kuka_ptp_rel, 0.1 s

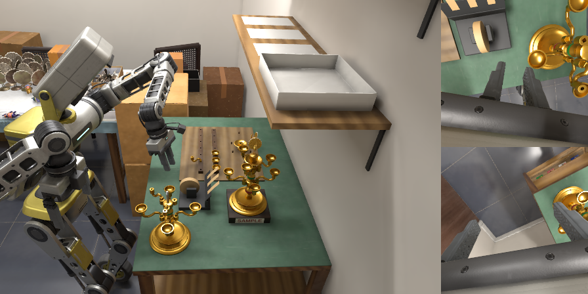R joints 156 73 -115 118 -54 115 -131, 280 -319 348, 0 0 -100, 0 100 0, 110. L joints 121 25 -104 113 -80 76 79, 401 41 228, 27 -4 -96, -13 -99 0, 28. Torso joints 428. Base. Camera 735 -818 966, -14 80 -58, 98 21 5

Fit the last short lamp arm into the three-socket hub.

L: PTP_REL {A1 -0.01, A2 4.32, A3 -1.15, A4 2.30, A5 -1.28, A6 0.21, A7 -0.01}
